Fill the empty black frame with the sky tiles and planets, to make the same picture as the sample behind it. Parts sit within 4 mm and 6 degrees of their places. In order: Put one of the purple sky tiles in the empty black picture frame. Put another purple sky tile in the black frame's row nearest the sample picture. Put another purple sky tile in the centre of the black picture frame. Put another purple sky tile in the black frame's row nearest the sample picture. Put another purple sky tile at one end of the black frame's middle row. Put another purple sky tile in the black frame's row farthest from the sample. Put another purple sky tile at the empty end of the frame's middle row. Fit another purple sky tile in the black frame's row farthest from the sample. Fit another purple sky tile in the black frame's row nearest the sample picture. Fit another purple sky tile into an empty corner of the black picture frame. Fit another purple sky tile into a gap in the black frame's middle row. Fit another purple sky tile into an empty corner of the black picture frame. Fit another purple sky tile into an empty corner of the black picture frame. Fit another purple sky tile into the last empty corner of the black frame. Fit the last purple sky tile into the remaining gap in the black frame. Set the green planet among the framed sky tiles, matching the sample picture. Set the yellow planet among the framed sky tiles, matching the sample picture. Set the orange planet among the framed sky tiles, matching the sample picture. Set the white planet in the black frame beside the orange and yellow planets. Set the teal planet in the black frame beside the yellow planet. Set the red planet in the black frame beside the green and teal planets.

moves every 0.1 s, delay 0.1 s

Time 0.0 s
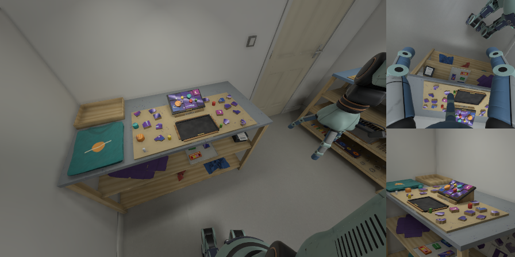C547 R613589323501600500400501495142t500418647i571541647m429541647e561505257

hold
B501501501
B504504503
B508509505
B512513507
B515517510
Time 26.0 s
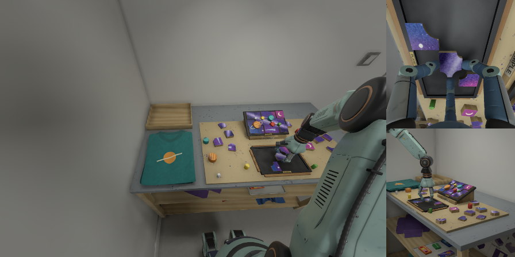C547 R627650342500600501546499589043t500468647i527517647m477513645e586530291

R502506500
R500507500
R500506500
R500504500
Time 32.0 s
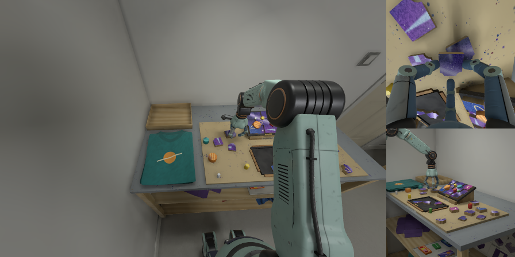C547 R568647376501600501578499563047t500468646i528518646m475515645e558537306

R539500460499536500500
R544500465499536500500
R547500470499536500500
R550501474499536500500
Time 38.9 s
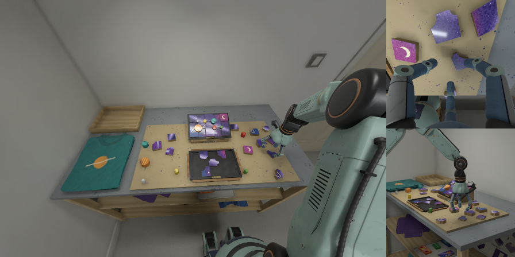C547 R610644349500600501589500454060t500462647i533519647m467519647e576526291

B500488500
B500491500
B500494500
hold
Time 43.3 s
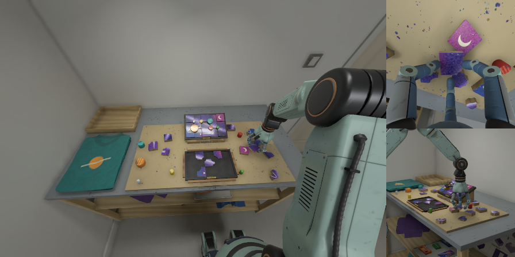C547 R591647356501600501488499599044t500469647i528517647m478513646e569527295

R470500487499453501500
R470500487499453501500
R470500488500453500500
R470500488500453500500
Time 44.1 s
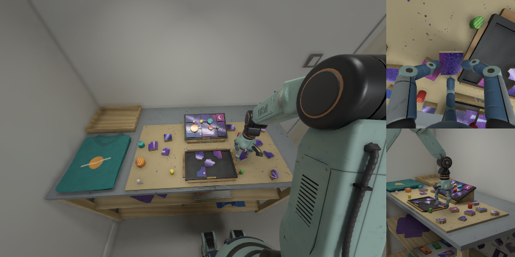C547 R565647344501600500400501504044t500469646i528517647m478513646e558520288

R470500488500453501500
R470501488500454500500
R472504488500456500500
R473506488499458500500
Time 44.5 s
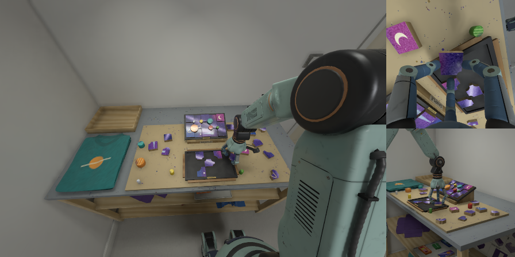C547 R552648339501600501421501439044t500469646i528517647m478513646e552518285

R480506491499468500500
R488506494500480501500
R494504498500490501500
hold
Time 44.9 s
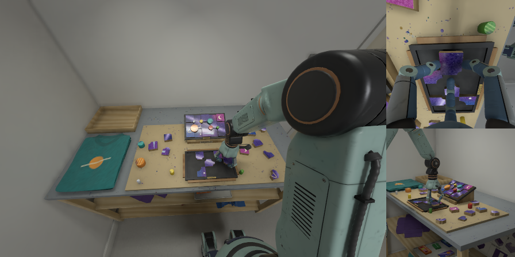C547 R544650336500600500453501412044t500469647i528517647m478513646e549518285

R500500500
hold
hold
R501502500
R501505500
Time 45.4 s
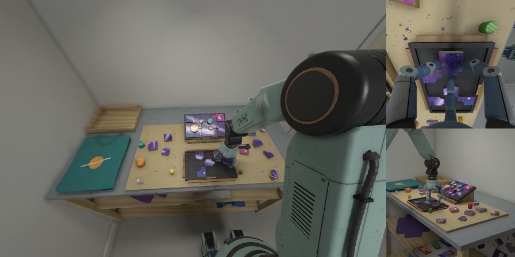C547 R544650336500600500454500411044t500469647i528517647m478513646e549518285

R500508500
R500510500
R501508500i498494499
R501504501t500503499i498496499
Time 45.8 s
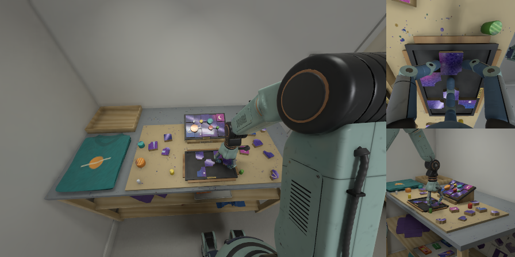C547 R544654336500600500454500411044t500469647i528517647m478513646e548519287

Rt500501500i499499500
Rt500499500i501501500m499501500
Rt500497500i503502500m497502500
Rt500495500i504503500m495503500
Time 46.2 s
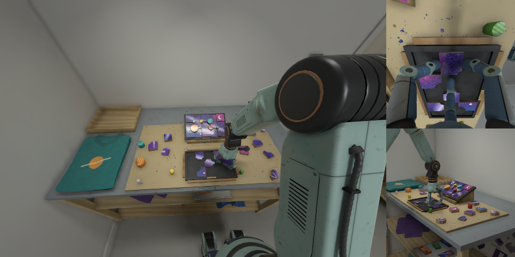C547 R544655336500600500454500411045t500468647i529518647m477513646e548520288

Rt500494500i505502500m492504501
Rt500497500m493504501
Ri504501500
R500499500i503500500
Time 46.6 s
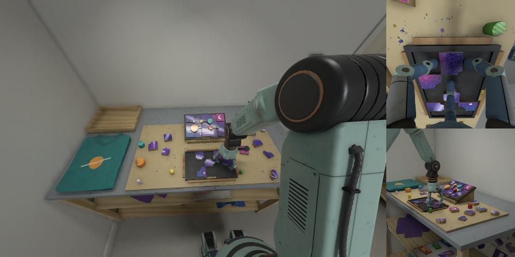C547 R544655336500600500454500411058t500463647i533520647m470517646e548520288

R500494500i501500500
R499488500500501500500t500499500i499499500m498501500
R492485502500505500500
R482484505500511500500t500498500m498501500
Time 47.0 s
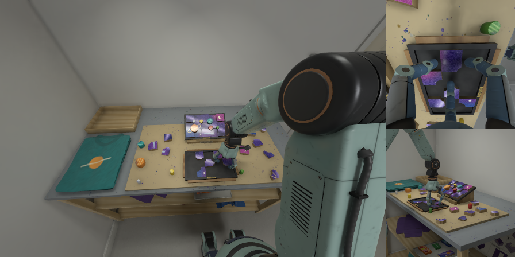C547 R544651336500600500452500412060t500463647i534520647m468518647e548519286

R466489509500520500500
R452496513500529500500
R444500515500533500500
R442501515500535500500
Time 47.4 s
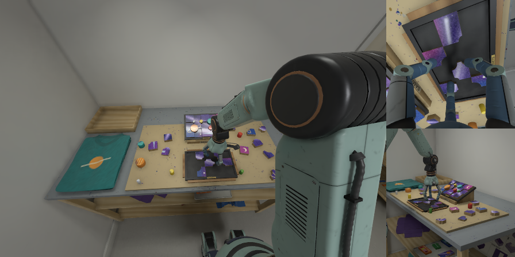C547 R527647341501600500426501433061t500461647i534519647m467519647e543519285

R441500515500536500500
R441500515500536501500
R441501515501536501500
R442501515501535501500
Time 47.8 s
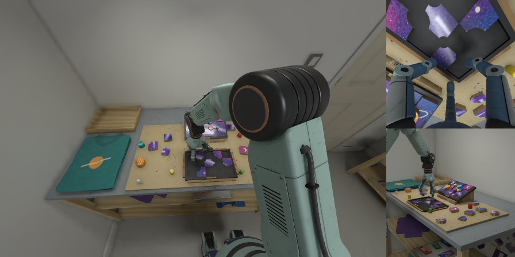C547 R501647347501600500402501481061t500461647i534519647m467519647e531525290

R441500516501536501500
R441500516501536501500
R443501515501534501500
R447501513500532501500
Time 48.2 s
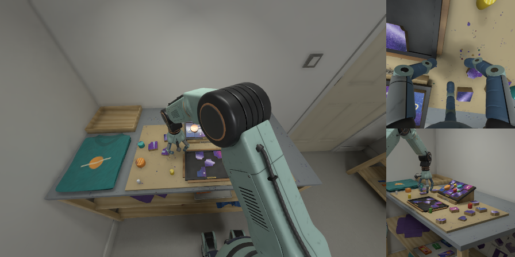C547 R476647354501600501406501533061t500461647i534519647m467519647e519534295

R461501510500524501500
R476501507501515501500
R489500503501508501500
hold
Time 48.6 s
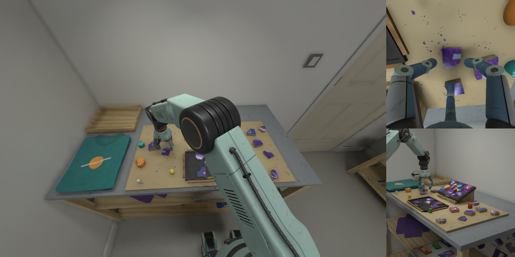C547 R461648358500600501421500561061t500461647i534519647m467519647e509544298

R500500500
hold
R500501500
R501508499
R502515498
